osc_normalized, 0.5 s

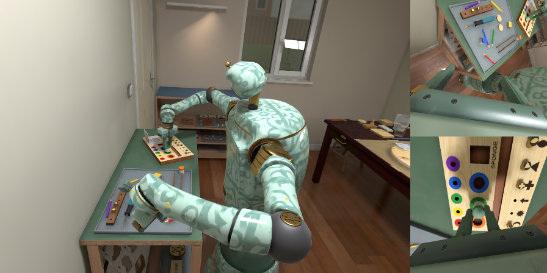R 420 -443 68, 0 0 -100, -78 -63 0, 27. L 425 296 220, 2 -60 -80, -68 -59 43, 105. Base. Camera 367 873 735, -11 -90 -41, -99 10 6

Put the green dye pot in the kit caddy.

[-0.003, 0.004, -0.050, 0.012, -0.004, 0.000, 0.54, 0.000, 0.000, 0.000, 0.000, 0.000, 0.000, -0.91, 0.000, 0.000, 0.000]
